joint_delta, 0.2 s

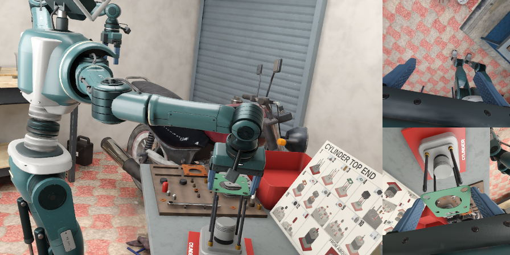R joints 97 108 -93 61 -65 96 -98, 228 -681 219, 28 38 -88, -81 59 0, 89. L joints -9 120 26 112 123 -92 32, 356 348 372, 0 0 -100, 0 -100 0, 110. Torso joints 489. Base. Camera -396 -1345 592, 57 78 -26, 82 -56 12

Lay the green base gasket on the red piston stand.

R497492494483499496488490 B500500500
